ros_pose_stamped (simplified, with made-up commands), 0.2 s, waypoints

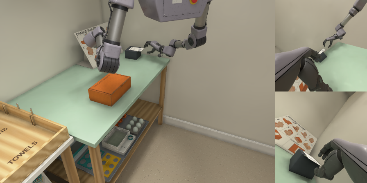R 571 -175 831, 75 33 -58, 53 23 82, 35, tips 15 21 124, 23 72 126, 5 72 125, -13 72 121, -33 73 110. L 389 196 917, 20 -28 -94, -54 77 -34, 90, tips 15 6 124, 25 -99 125, 5 -99 125, -15 -99 122, -39 -97 106. Base. Camera -849 590 1430, 76 -36 -53, -43 -90 -1
right_pose: {position: {x: 0.5713, y: -0.1749, z: 0.8315}, orientation: {x: 0.484, y: 0.744, z: 0.386, w: 0.252}}
right_gripper: {position: 0.0354}
right_thumb: {thumb_x: 0.0151, thumb_y: 0.0214, thumb_z: 0.1244}
right_index: {index_x: 0.0227, index_y: 0.0716, index_z: 0.1256}
right_middle: {middle_x: 0.0050, middle_y: 0.0720, middle_z: 0.1251}
right_ring: {ring_x: -0.0131, ring_y: 0.0725, ring_z: 0.1214}
right_little: {little_x: -0.0335, little_y: 0.0729, little_z: 0.1097}
left_pose: {position: {x: 0.3887, y: 0.1959, z: 0.9169}, orientation: {x: -0.295, y: 0.940, z: -0.165, w: 0.053}}
left_gripper: {position: 0.0898}
left_thumb: {thumb_x: 0.0149, thumb_y: 0.0056, thumb_z: 0.1241}
left_index: {index_x: 0.0253, index_y: -0.0989, index_z: 0.1253}
left_middle: {middle_x: 0.0050, middle_y: -0.0995, middle_z: 0.1254}
left_ring: {ring_x: -0.0155, ring_y: -0.0994, ring_z: 0.1217}
left_little: {little_x: -0.0386, little_y: -0.0969, little_z: 0.1059}
base: {forward: 0.0000, left: 0.0000, turn_left: 0.000}

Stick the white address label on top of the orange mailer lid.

right_pose: {position: {x: 0.5963, y: -0.1641, z: 0.8229}, orientation: {x: 0.482, y: 0.745, z: 0.387, w: 0.251}}
right_gripper: {position: 0.0355}
right_thumb: {thumb_x: 0.0150, thumb_y: 0.0214, thumb_z: 0.1244}
right_index: {index_x: 0.0225, index_y: 0.0721, index_z: 0.1249}
right_middle: {middle_x: 0.0050, middle_y: 0.0719, middle_z: 0.1248}
right_ring: {ring_x: -0.0134, ring_y: 0.0727, ring_z: 0.1215}
right_little: {little_x: -0.0339, little_y: 0.0727, little_z: 0.1097}
left_pose: {position: {x: 0.3901, y: 0.1964, z: 0.9175}, orientation: {x: -0.295, y: 0.940, z: -0.165, w: 0.053}}
left_thumb: {thumb_x: 0.0149, thumb_y: 0.0052, thumb_z: 0.1240}
left_index: {index_x: 0.0251, index_y: -0.0981, index_z: 0.1254}
left_middle: {middle_x: 0.0050, middle_y: -0.0991, middle_z: 0.1253}
left_ring: {ring_x: -0.0153, ring_y: -0.0996, ring_z: 0.1217}
left_little: {little_x: -0.0385, little_y: -0.0971, little_z: 0.1063}
